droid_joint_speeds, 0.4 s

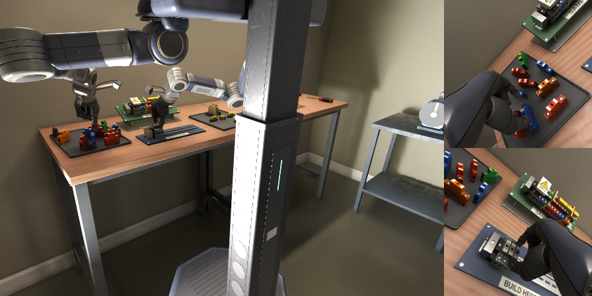R joints 4 43 -79 100 5 -96 78, 413 66 880, 5 3 -100, 100 1 5, 10, tips 15 31 123, 16 67 125, 7 45 62, -10 43 56, -22 42 51. L joints 80 83 -109 108 59 -38 29, 464 304 905, 4 -1 -100, -98 21 -4, 23, tips 15 -20 125, 15 -73 126, 6 -44 74, -10 -40 66, -21 -39 59. Torso joints 591. Base. Camera -579 570 1235, 70 -60 -39, -65 -76 3

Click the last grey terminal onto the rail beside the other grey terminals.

[-0.05, 0.12, 0.09, 0.14, 0.11, -0.19, -0.02, 1.00, 0.000, 0.000, 0.000, 0.000, 0.000, 0.000, 0.000, 0.000, 0.000, 0.000, 0.000, 0.000, 0.000, 0.000, 0.000, 0.02, 0.01, 0.01, 0.04, -0.01, -0.01, 0.01, 0.75, 0.000, 0.000, 0.000, 0.000, 0.000, 0.000, 0.000, 0.000, 0.000, 0.000, 0.000, 0.000, 0.000, 0.000, 0.000, -0.002, 0.000, 0.000, 0.000]
